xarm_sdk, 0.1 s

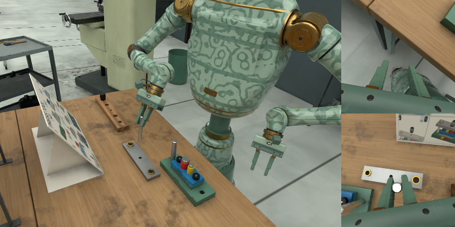R 377 -151 155, 55 2 -84, 7 -100 2, 15. L 171 279 65, 46 9 -88, 17 -99 -1, 39. Base. Camera 935 440 699, -67 -53 -52, -66 75 8
right.set_servo_cartesian([376.7, -150.6, 155.5, 178.6, -33.0, 4.7])
right.set_gripper_position(118)
left.set_servo_cartesian([170.9, 279.4, 65.0, -179.5, -27.9, 9.5])
left.set_gripper_position(299)
base.move(0.0, 0.0, 0.0)

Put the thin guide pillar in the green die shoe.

right.set_servo_cartesian([386.4, -89.4, 153.4, 178.8, -35.0, 8.6])
right.set_gripper_position(65)
left.set_servo_cartesian([170.8, 279.4, 65.0, -179.5, -27.9, 9.5])
